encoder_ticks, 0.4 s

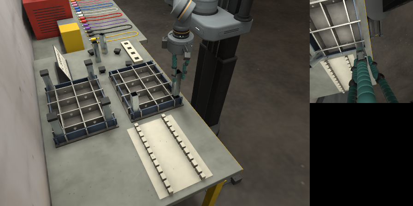R joints 29 -94 44 86 -16 60 108, 378 305 170, -1 -1 -100, -86 -50 2, 35. Torso joints 876. Base. Camera 808 994 783, -30 -65 -70, -91 42 0
2380,982,2546,3023,1868,2733,3276,35,876,0,0,2048

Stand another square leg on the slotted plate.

2387,976,2550,3025,1875,2720,3276,0,877,0,0,2048
